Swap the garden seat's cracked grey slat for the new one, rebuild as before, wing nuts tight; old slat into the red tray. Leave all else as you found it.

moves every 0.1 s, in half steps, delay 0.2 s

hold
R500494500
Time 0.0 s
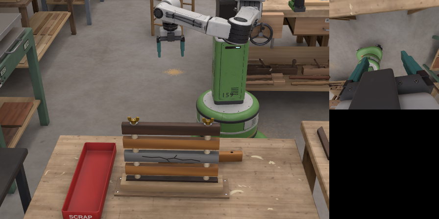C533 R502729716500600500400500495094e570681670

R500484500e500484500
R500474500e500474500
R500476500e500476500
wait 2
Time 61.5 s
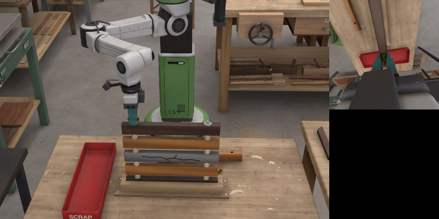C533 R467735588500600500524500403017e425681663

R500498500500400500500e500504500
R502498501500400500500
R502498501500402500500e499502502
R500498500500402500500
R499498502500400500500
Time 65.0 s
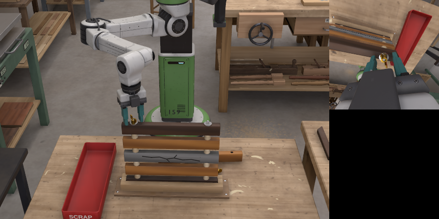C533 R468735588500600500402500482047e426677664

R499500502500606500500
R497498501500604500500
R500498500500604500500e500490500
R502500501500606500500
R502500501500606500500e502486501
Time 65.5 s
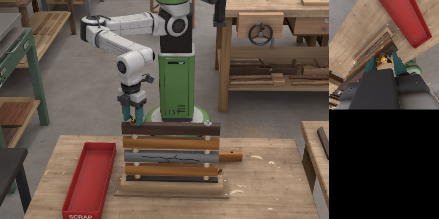C533 R467735588500600500430500572047e426674664

R500502500500604500500
R500496500500604500500e503480502
R500498500498604499500
R500498500500598500500
R500500500500562500500
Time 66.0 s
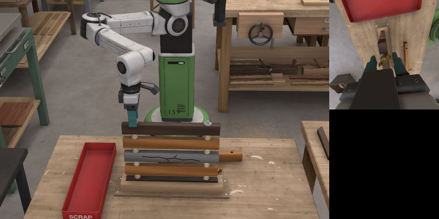C533 R468735588500600500530500595047e427670664

hold
hold
R499498502500500500460
R499498502500500500460
R500500500500500500460
hold
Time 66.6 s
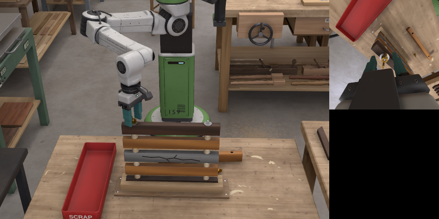C533 R467735588500600500555500583047e427669664

R502500501500500500460
R502498501500500500465
R500498500
hold
hold
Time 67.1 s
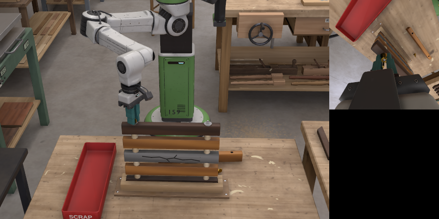C533 R468735588500600500555500583016e427669664

hold
R500498500500456500500e500500500
R500498500500412500500
R500498500500396500500e497510501
R500498500500396500500
R500498500500396500500
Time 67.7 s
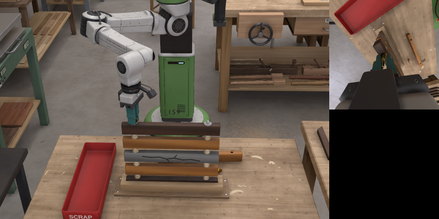C533 R468735588500600500507500600016e427671664

R500498500500394500500e497514501
R499498502500394500500
R499498502500394500500e498510499
R500498500500396500500
R500498500500396500500e500506500
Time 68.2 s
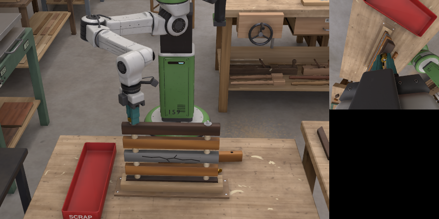C533 R468735588500600500427500569016e426675664

R500498500500394500500
R499498502500394500500e499506502
R500498500500396500500
R500498500500396500500
R500498500500394500500e498510499
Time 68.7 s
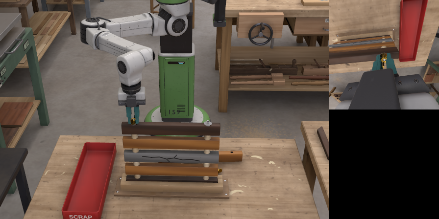C533 R468735588500600500405500468016e426677664

R499498502500394500500
R499498502500396500500e499504502
R500498500500396500500
R500498500500394500500e500506500
R500498500500394500500
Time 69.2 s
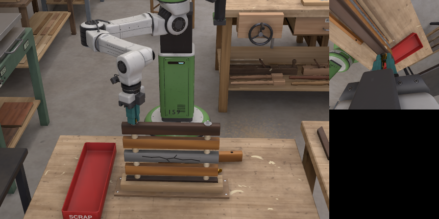C533 R468734588500600500464500407016e425680663

R499498502500396500500e499502502
R499498502500396500500
R499498502500394500500
R500498500500394500500e500502500
R500498500500394500500
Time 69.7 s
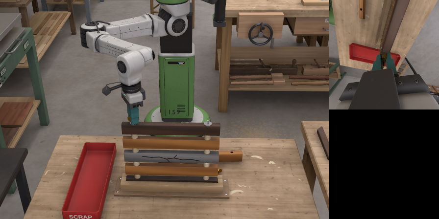C533 R468734588500600500566500425016e425682663

R500498500500394500500
R500498500500396500500e500504500
R500498500500396500500
R499498502500394500500e499502502
R500498500500402500531
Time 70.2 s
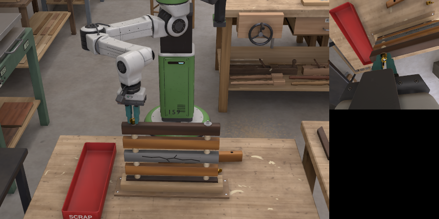C533 R468734588500600500599500513016e425683663

R500498500500440500500
R500498500500478500500
hold
hold
hold
